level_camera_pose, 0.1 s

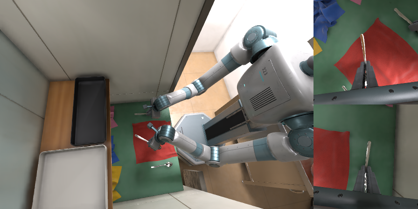R 60 1034 383, -25 97 9, -7 -11 99, 6. L 71 992 171, -26 97 -1, 46 13 88, 5. Base. Camera 1850, 11 91 40, 99 -12 0
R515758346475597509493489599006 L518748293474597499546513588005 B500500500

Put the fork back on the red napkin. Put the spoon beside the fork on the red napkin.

R515758346475597509493489599000 L518748293474597500549513586000
